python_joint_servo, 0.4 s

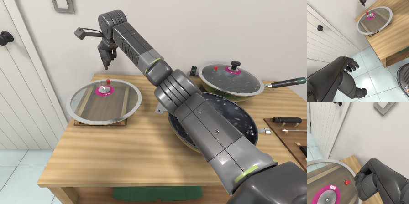R joints 94 11 -43 38 39 -78 16, 754 -186 144, 0 0 -100, 100 0 0, 0, tips 21 44 80, 17 48 125, 7 43 75, -10 40 66, -22 39 59. L joints 96 55 -52 114 90 -107 36, 422 240 202, -25 9 -97, -91 33 26, 67, tips 15 -6 124, 21 -88 126, 4 -87 125, -12 -88 122, -27 -87 110. Torso joints 206. Base. Head -30 33. Camera 137 -43 461, 65 -42 -64, -50 -87 7
right.servo_j([1.638, 0.187, -0.754, 0.665, 0.673, -1.356, 0.278])
right.gripper.move(0.000)
right.move_thumb(0.021, 0.044, 0.080)
right.move_index(0.017, 0.048, 0.125)
right.move_middle(0.007, 0.043, 0.075)
right.move_ring(-0.010, 0.040, 0.066)
right.move_little(-0.022, 0.039, 0.059)
left.servo_j([1.672, 0.963, -0.904, 1.984, 1.577, -1.863, 0.634])
left.gripper.move(0.067)
left.move_thumb(0.015, -0.006, 0.124)
left.move_index(0.021, -0.088, 0.126)
left.move_middle(0.004, -0.087, 0.125)
left.move_ring(-0.012, -0.088, 0.122)
left.move_little(-0.027, -0.087, 0.110)
torso.move(0.206)
base.move(0.000, 0.000, 0.000)
head.move(-0.524, 0.577)

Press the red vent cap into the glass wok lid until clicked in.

right.servo_j([1.614, 0.197, -0.754, 0.696, 0.669, -1.355, 0.290])
right.move_thumb(0.022, 0.044, 0.081)
right.move_ring(-0.010, 0.040, 0.067)
right.move_little(-0.022, 0.038, 0.060)
left.servo_j([1.671, 0.963, -0.905, 1.984, 1.577, -1.862, 0.634])
left.move_index(0.021, -0.088, 0.125)
left.move_middle(0.004, -0.088, 0.125)
left.move_little(-0.028, -0.090, 0.108)
